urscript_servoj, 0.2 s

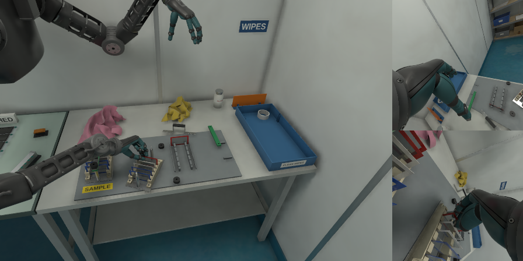R joints -10 40 -47 113 -22 -27 3, 371 -108 868, 59 -13 -79, 39 91 14, 4, tips 14 38 124, 24 56 126, 6 57 126, -10 42 58. L joints 46 15 -18 104 49 -98 -1, 567 97 1271, 1 -15 -99, -74 66 -10, 96, tips 15 12 123, 21 -106 124, 4 -106 125, -13 -107 122. Torso joints 520. Base. Camera 406 -808 1568, 20 75 -63, 98 -21 5
servoj([-0.1832, 0.7059, -0.8164, 1.9783, -0.3819, -0.4650, 0.0548]) # right
rq_move(244) # right
set_thumb([0.014, 0.038, 0.124]) # right
set_index([0.024, 0.056, 0.126]) # right
set_middle([0.006, 0.057, 0.126]) # right
set_ring([-0.010, 0.042, 0.058]) # right
servoj([0.8021, 0.2624, -0.3133, 1.8201, 0.8507, -1.7163, -0.0121]) # left
rq_move(0) # left
set_thumb([0.015, 0.012, 0.123]) # left
set_index([0.021, -0.106, 0.124]) # left
set_middle([0.004, -0.106, 0.125]) # left
set_ring([-0.013, -0.107, 0.122]) # left
set_torso([0.520])
set_base([0.000, 0.000, 0.0000])

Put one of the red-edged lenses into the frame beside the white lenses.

servoj([-0.1454, 0.7480, -0.8387, 2.0422, -0.3121, -0.5155, 0.0340]) # right
rq_move(228) # right
set_thumb([0.014, 0.032, 0.125]) # right
set_middle([0.006, 0.058, 0.126]) # right
servoj([0.8037, 0.2623, -0.3132, 1.8183, 0.8508, -1.7161, -0.0130]) # left
